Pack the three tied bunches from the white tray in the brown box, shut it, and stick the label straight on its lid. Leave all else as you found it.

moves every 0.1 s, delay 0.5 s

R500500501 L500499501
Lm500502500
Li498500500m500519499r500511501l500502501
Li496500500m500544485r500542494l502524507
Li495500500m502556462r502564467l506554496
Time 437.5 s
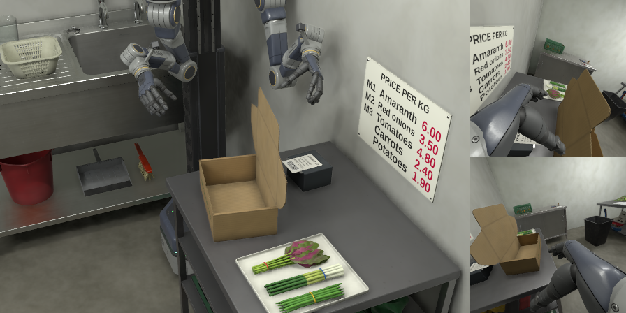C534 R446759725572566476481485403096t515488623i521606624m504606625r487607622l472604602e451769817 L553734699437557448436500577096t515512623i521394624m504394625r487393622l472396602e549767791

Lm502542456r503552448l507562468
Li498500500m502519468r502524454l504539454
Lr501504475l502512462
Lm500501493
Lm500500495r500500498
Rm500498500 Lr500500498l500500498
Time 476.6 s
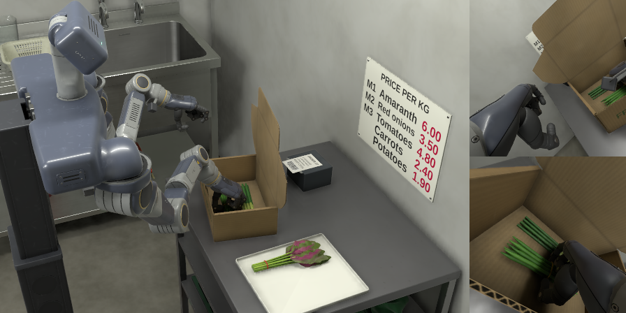C534 R497815647496600494598505518020t516522607i517568607m506545563r490543556l478542551e458757567 L470768701534594505407534487026t517482606i516425607m506456574r490460566l479461560e414772637

Rt500497500i499507500m500499506r500498504l501497503
Rt501500499i499507500r500499503l501498505
Rm500500506r500497504l500499503
Rt501501499i500503500m500500505r500499505l500500502
Rm500500504l500500502
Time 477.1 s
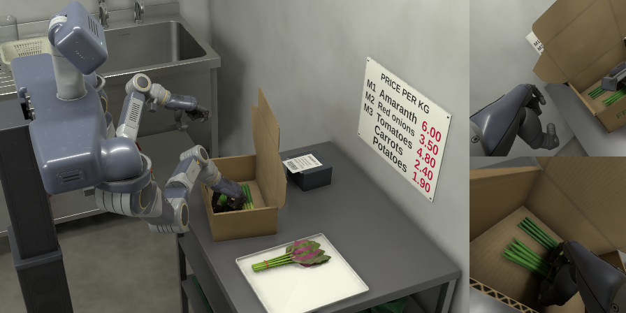C534 R497815647496600494598505518026t515518607i517571607m506545563r490543556l478542551e458757567 L470768701534594505407534487026t517482606i516425607m506456574r490460566l479461560e414772637

Rm500500503r500501504
R500495499i500500501r500500502l501500502
R500487499
R500481499i500498500r500500501l500500502
R500479498l500500502
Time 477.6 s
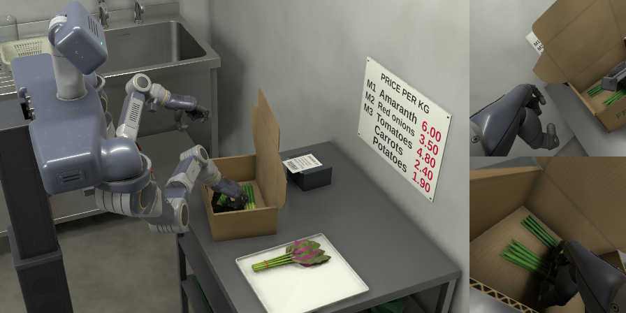C534 R497815647496600494598505518030t516517607i516579607m506544572r490539563l478539556e458757567 L470768701534594505407534487026t517482606i516425607m506456574r490460566l479461560e414772637

R501473499
R504463500i500499500
R506454498
R505451494500499500500
R503454484501498499500
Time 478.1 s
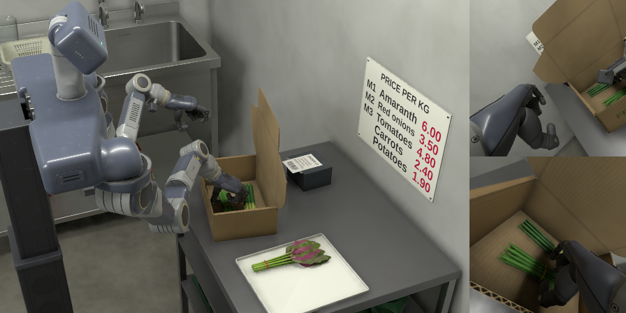C534 R497809647496600494598505518030t516517607i516579608m506544574r490540566l479539558e459757567 L470768701534594505407534487026t517482606i516425607m506456574r490460566l479461560e414772637

R499461471502496497500
R497470460502495496500
R496477453502494495500
R498484449502493495500 L499499496501498500500
R501489448503492495500 L500500492501494501500
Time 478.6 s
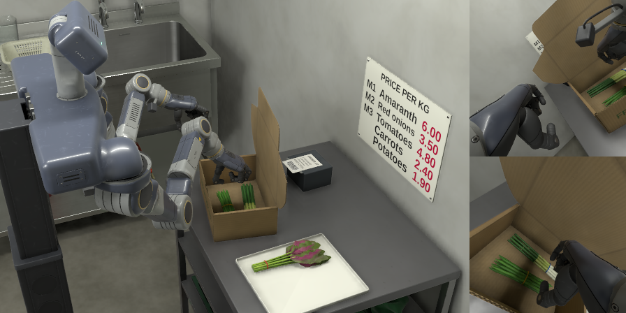C534 R499787646496600495598505519029t516517607i516577608m506544574r490540566l479539560e461755568 L470768701534594505407534487026t517482606i516425607m506456574r490460566l479461560e414772637

R504493448503492494500 L500501486502490502500
R506496447503492494500 L500501481503487503500
R508497447503492494500 L500500479504485503500
R509497448503492494500 L500500479504484503500
R509497448504492494500 L500501479504484503500
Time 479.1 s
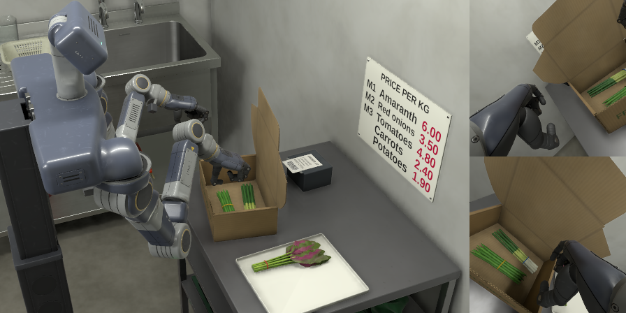C534 R499773623505600500595495530029t516517607i516577608m506544574r490540566l479539560e460766553 L469768700533594506407534485026t517482606i516425607m506456574r490460566l479461560e414773636

R508497449504491494500 L501501479504485503500
R509497449503491494500 L501501479504485502500
R509497448503492494500 L500501479503484502500
R509498448504492494500 L500502479503484503500
R509498449504492494500 L500502480504484503500
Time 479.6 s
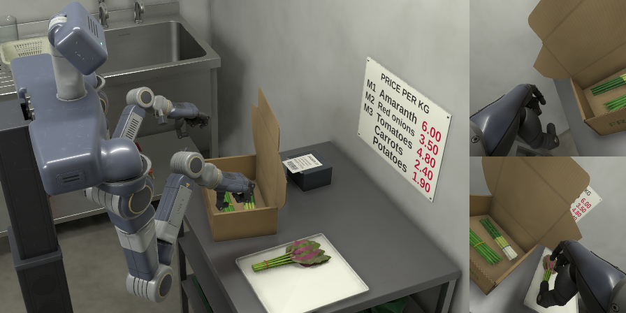C534 R504770595516598509588482543029t516517607i516577608m506544574r490540566l479539560e449776528 L469769691525595520412530462026t517482606i516425607m506456574r490460566l479461560e407776622

R507497455503493494500 L500501483504486503500
R506497464502494495500 L500500487503489502500
R504498476502495497500 L499500492502492501500
hold
R499500499
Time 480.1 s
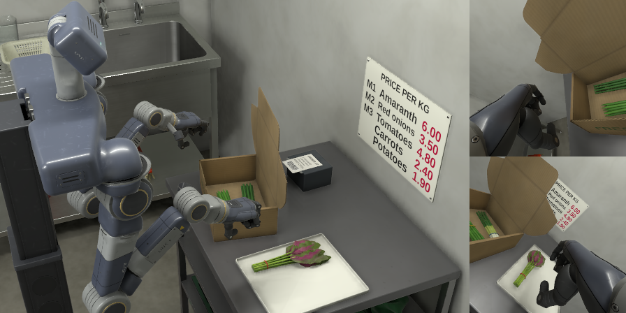C534 R509769566524595519578469555029t516517607i516577608m506544574r490540566l479539560e426774509 L470770680512594532426530440026t517482606i516425607m506456574r490460566l479461560e395776611

hold
hold
hold
hold
R499500501
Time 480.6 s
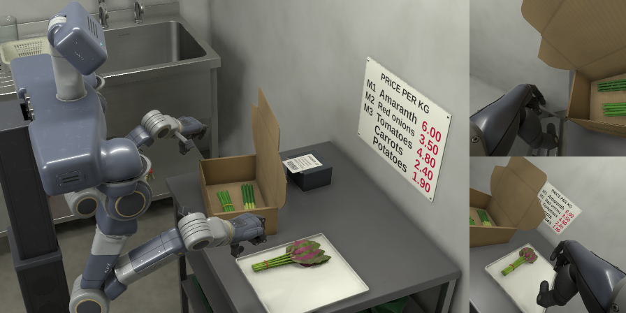C534 R512768553528593524571462560029t516517607i516577608m506544574r490540566l479539560e417772510 L470770675505593537434531431026t517482606i516425607m506456574r490460566l479461560e392776611

hold
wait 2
B500498501
B500490503
B501478505
B502466508
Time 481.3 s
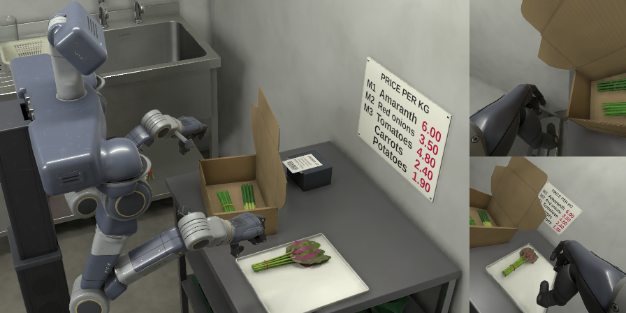C534 R512768553528593524571463560029t516517607i516577608m506544574r490540566l479539560e417772510 L469770675505593537434531431026t517482606i516425607m506456574r490460566l479461560e392776611

B502457510
L502498495 B502449512
B502444514
B503440516
B503438516
B503439515
